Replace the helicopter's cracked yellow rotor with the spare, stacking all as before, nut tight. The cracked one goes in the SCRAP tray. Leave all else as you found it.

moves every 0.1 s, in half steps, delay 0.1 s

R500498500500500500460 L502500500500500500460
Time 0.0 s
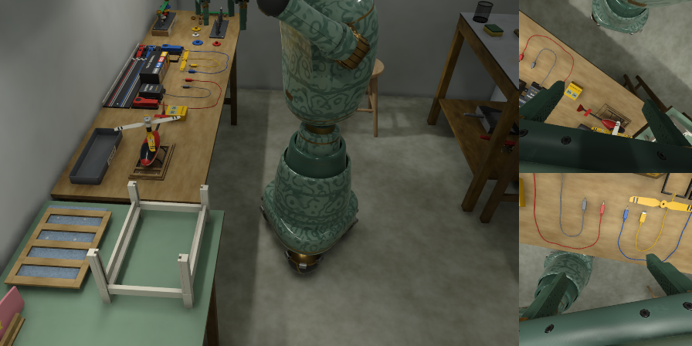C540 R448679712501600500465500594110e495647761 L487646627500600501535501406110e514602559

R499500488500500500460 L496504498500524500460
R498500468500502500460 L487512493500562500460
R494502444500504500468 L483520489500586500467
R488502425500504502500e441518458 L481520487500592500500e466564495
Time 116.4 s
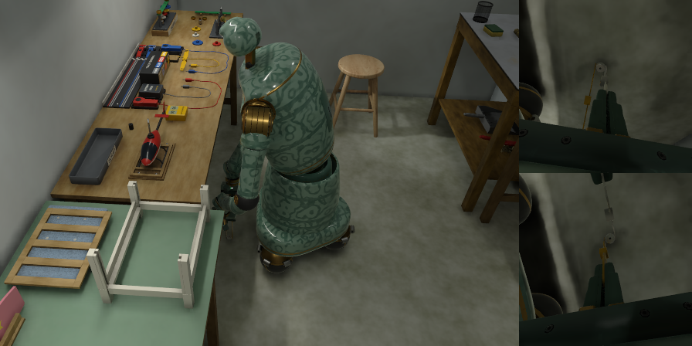C540 R478894654499595468400501506002e511792714 L470892626501595532400499506002e497791561

R496482500 L504484500
R496484500 L504484500500500496500
R496488500 L504488500
R497492499 L504492500
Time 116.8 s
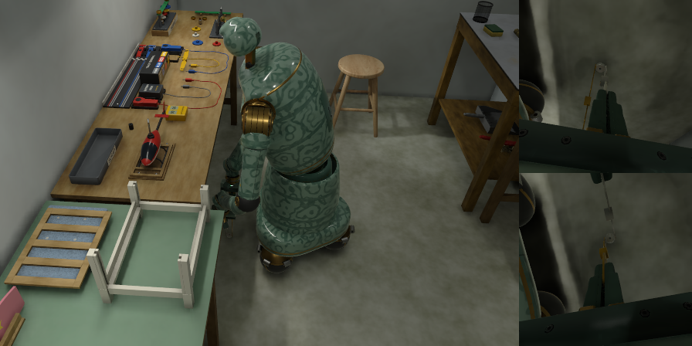C540 R478891654499595468400501506002e512792716 L470889626501595532400499505002e498791559

L504496500
hold
hold
R496496500 L504496500
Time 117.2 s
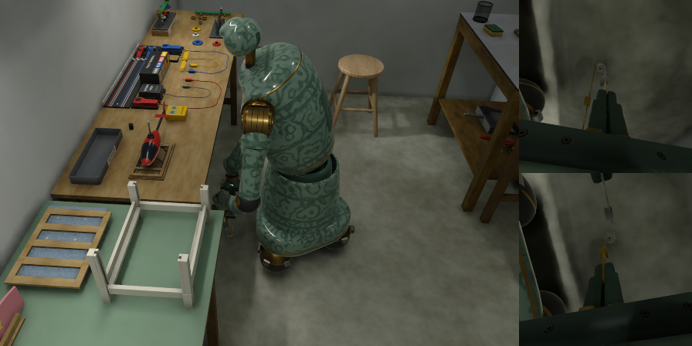C540 R478890654499595468400501506002e512792716 L470889626501595532400499505002e498791559

R496494500 L504494500
R496490500 L504490500
R497486499 L503486501
R496482500 L504482500
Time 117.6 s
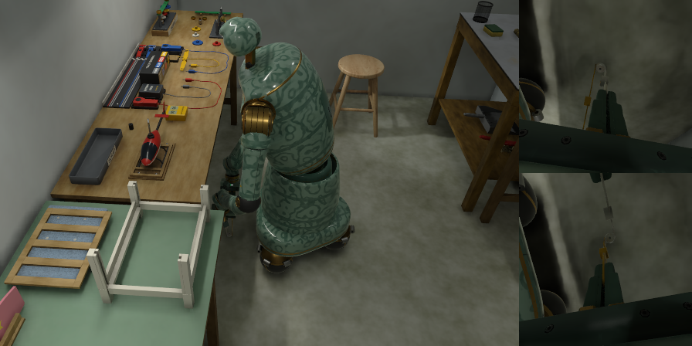C540 R478889654499595468400501506002e513792717 L470887626501595532400499505002e498790558

R496480502 L504480500
R496482500 L504482500
R496484500 L504486498
R496488502500500504500 L504490500
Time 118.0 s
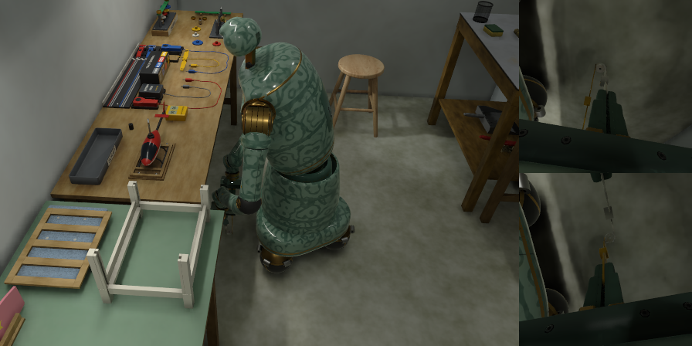C540 R478885654499595468400501506002e514791719 L470883626501595532400499505002e499790556

R496494502 L504492500
hold
hold
hold
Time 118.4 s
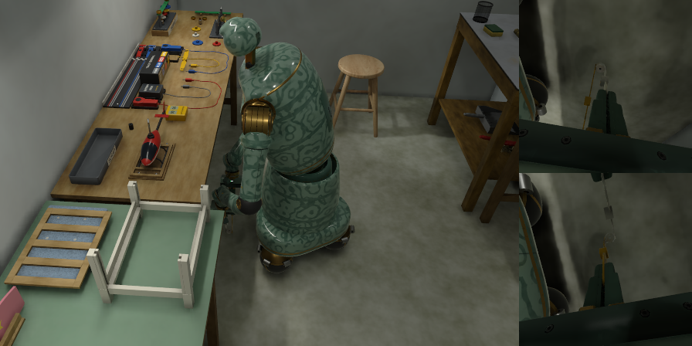C540 R478884654499595467400501505002e514791719 L470882626501595532400499505002e499790555

B497502500
B489508500
B477516500
B466524499
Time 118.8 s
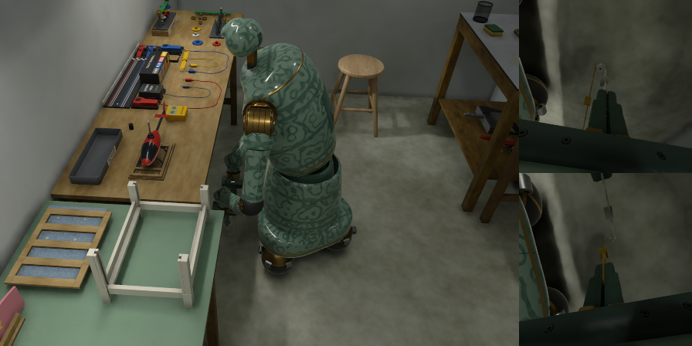C540 R483884650499594467400501505002e519791716 L474882622501595532400499505002e504790551

B459530499
R497498499 B456532499
B456532499
B459529499
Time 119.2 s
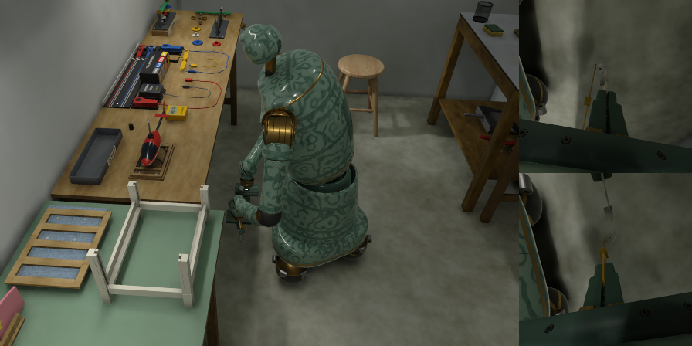C540 R501884635499595468400501505002e537791701 L493882607501595532400499506002e522790536

B466524500
B476517500
B488509500
hold
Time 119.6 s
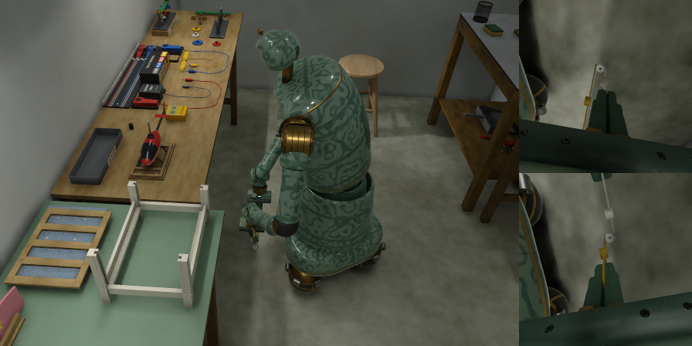C540 R512884626499595468400500505002e548791692 L503882598501595532400499506002e533790528

hold
hold
hold
R500498500500500500500 L500498500500500500500
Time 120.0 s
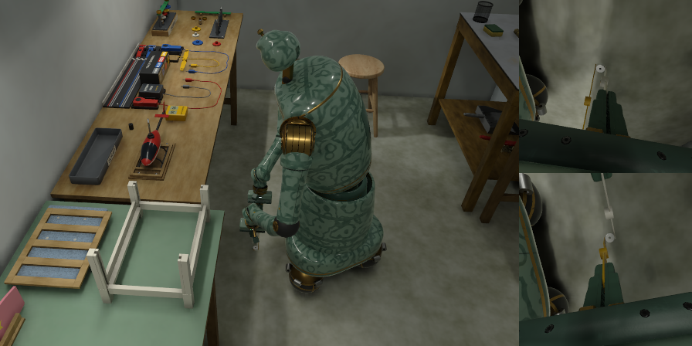C540 R511884627499595468400501505002e548791692 L503882598501595532400499506002e532790528

R498488501e500490500 L498488501e503490501
R496472500500500504500e504474498 L494470501500500500500e501472502
R496456500e505460498 L496454500e503460501
R498448501e507456501 L500448500e505456498
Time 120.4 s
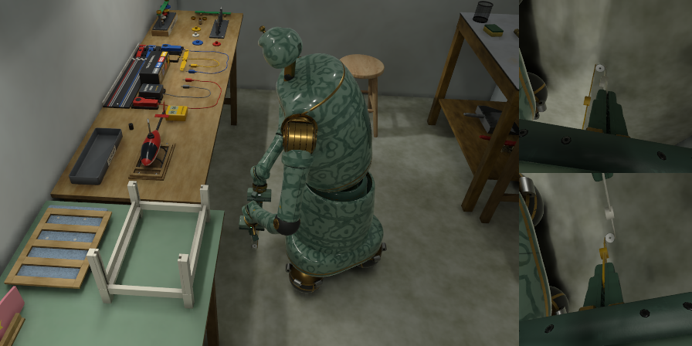C540 R511878627498595468400500505002e548786692 L502876599500595532400498505002e533784528

R500448500e507458501 L502450499e504456498
R502456499e505458498 L502458499e503458501
R502462499e505460496 L502462499e504458505
R502462499e504460494 L504462500e504460505
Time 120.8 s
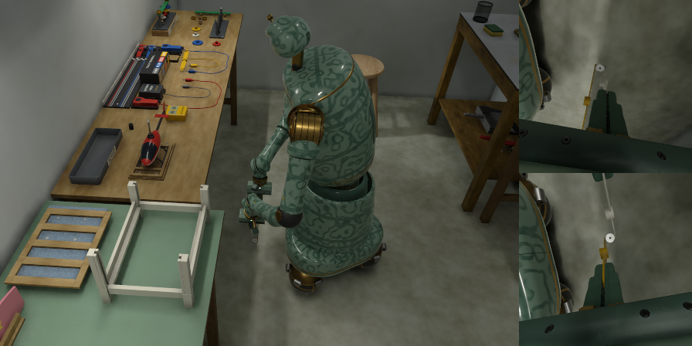C540 R511868627498595467400500505002e549776692 L502866598500595532400498505002e534775528

R504468498500500500500e502460490 L506470499e504460509
R506486499499500498500e501472488 L506486499500502496500e501470513
Re501490493 L504498500e499490507
hold
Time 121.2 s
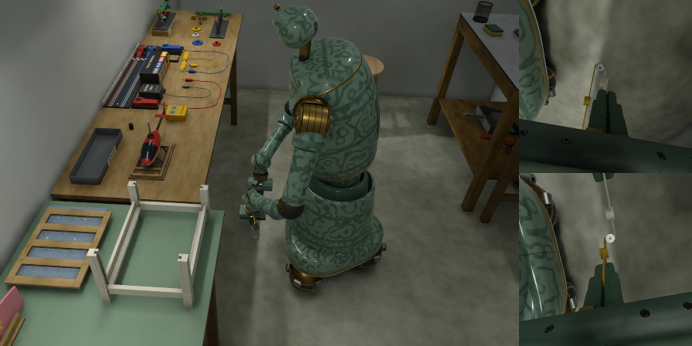C540 R512864627500594467400501505002e549770690 L503862598502595532400500506002e535769530

hold
L500496500500500500500
hold
hold
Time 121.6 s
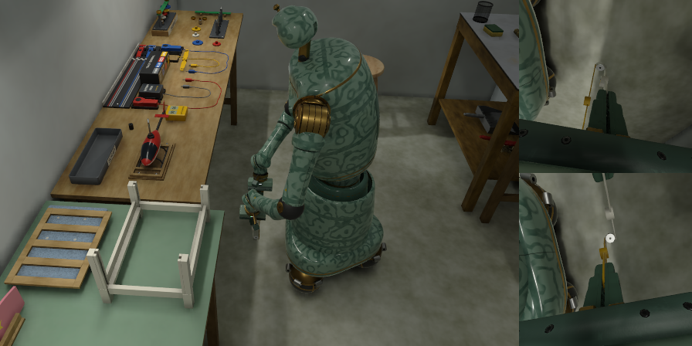C540 R511864627499594467400501505002e549771690 L503862598501595532400499506002e535769530

R500498500501502502500
hold
hold
R498498501499500503500 L502498499499500498500
R498500501500500504500
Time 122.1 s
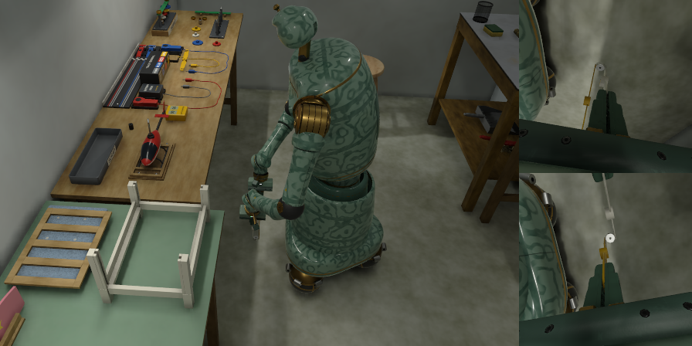C540 R512864627499595467400501506002e550771690 L503862598501595532400499506002e535769530

L504500500500500496500
R498498501502500504500
R496498500
R496500500501502506500 L504500498500502496500
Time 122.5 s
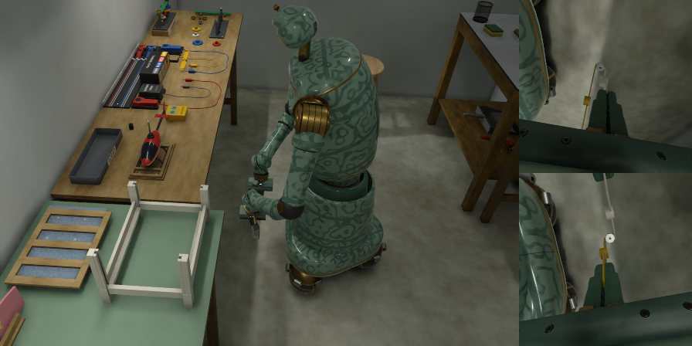C540 R512864627499595468400500505002e550771690 L503862598501595532400500505002e535769530

R496502500 L504502498499502494500
R496504500 L504506500
R496508500 L504508500
R494512501501502506500 L504512500
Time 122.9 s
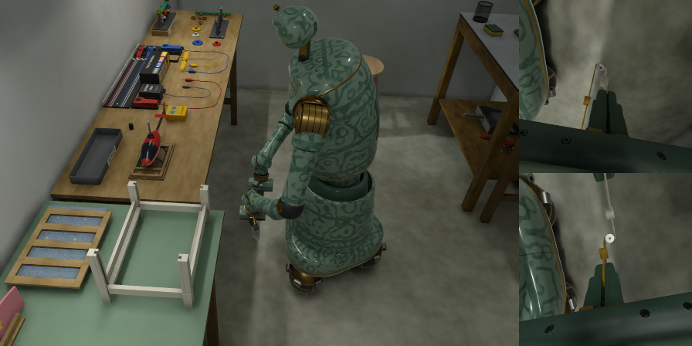C540 R512865627498595468400500505002e550771689 L503863598502595532400501505002e535769531

R495514502 L504514500499502494500
R495516502 L506516499
R494516501501502506500 L506516499
R494514501501502508500 L504514500
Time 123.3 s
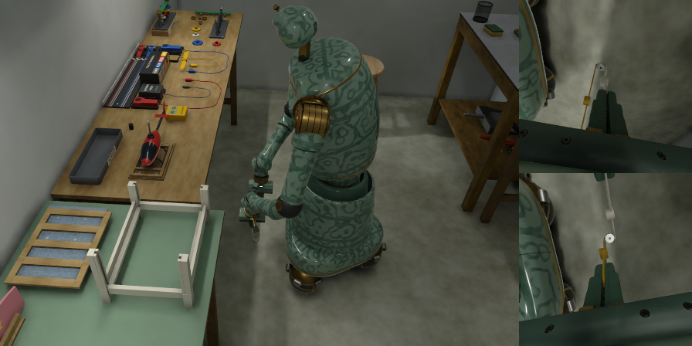C540 R512868627498595467400500505002e548771687 L503867598502595533400501505002e534770533

R494512501 L504512500
R494510501 L507510501
R494506501 L507506501
L506502499499502492500
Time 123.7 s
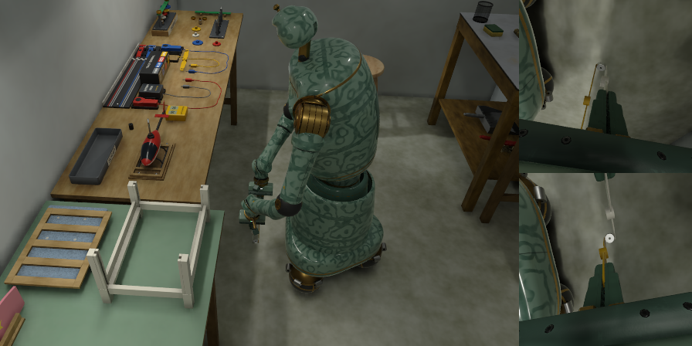C540 R512871627497595468400499505002e548771686 L503870598502595532400500505002e534770535

L506500499
hold
R494500501
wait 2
R494500501 L508502499
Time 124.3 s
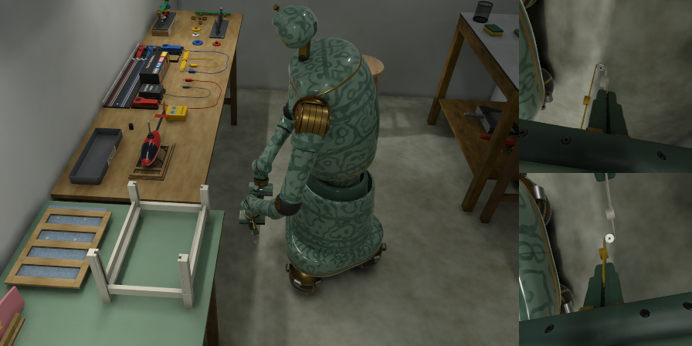C540 R512871627497595468400499505002e548771686 L503870598503595532400501505002e533770535

R496510502e503510501 L511512500e494510501
R498528501500502504500e503528503 L511528500e496528500
R498542501e505542502 L511542500e494542501
R496550502e501546497 L509550500499502492500e491546504
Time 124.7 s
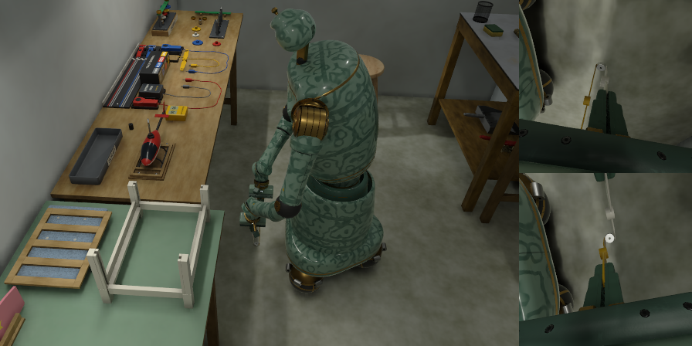C540 R513877627499595468400500505002e547777686 L504876598503595532400502505002e533776536

R494548501e501544497 L506548499e491544504
R492542501e503542501 L504542500e491542500
R490536502e504542505 L504536500e491540495
R490534502e504542505 L502534499500504496500e492540492
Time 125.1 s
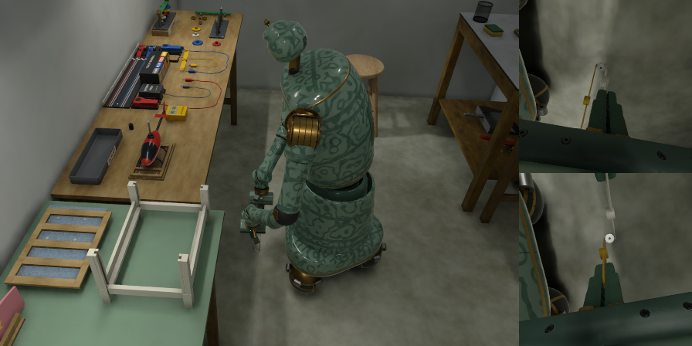C540 R513888626499594467400500505002e546786686 L504886598504595532400502505002e532785536

R487526501501502508500e509540509 L500526500e494540487
R486512502e510526509 L500512500500502496500e495526489
L502500499e495506493
hold
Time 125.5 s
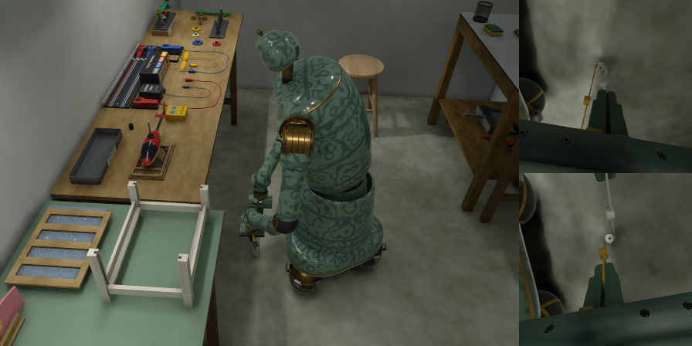C540 R512891626498594467400499504002e546792688 L503890598503595532400501505002e532791533

R495500502501502508500
hold
hold
L506500499
R492502501 L506502499
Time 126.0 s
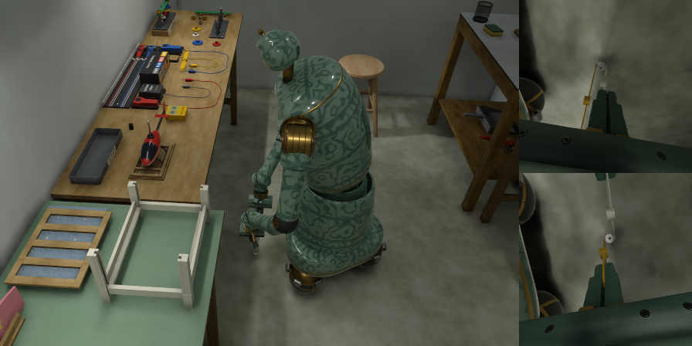C540 R512891627497594467400499504002e547792688 L503890598503595532400501505002e532791533

R492504501 L506504499
R494506501 L507506501
R494506501 L507506501
R494506501 L506508499
